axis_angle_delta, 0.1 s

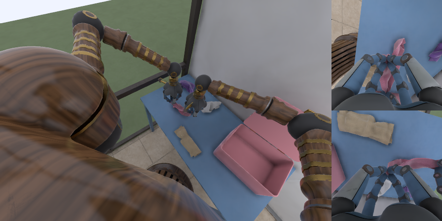R 555 139 968, 0 0 -100, 81 59 0, 12, tips 0 -13 179, 14 3 178, 1 18 175, -12 2 177. L 565 315 959, 0 0 -100, 71 70 0, 10, tips 0 15 179, 15 0 179, -1 -14 179, -16 0 180. Base. Head 35 58. Camera 95 43 1684, 43 30 -85, 57 -82 0

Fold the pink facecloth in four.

right position: -0.2 0.1 2.4; rotation: -0.14 0.10 -0.99 0.9; gripper: 0.0; thumb: 0.0 0.6 -0.4; index: -1.0 -0.3 -0.6; middle: -0.1 -0.2 -0.1; ring: 0.8 -0.2 -0.5
left position: 0.8 -0.2 2.6; rotation: -0.01 0.01 -1.00 4.0; gripper: 0.0; thumb: 0.0 -0.8 -0.5; index: -1.2 0.0 -0.7; middle: 0.1 1.2 -0.7; ring: 1.4 -0.1 -0.7
base: 0.0 0.0 0.0
head: -0.1 0.0
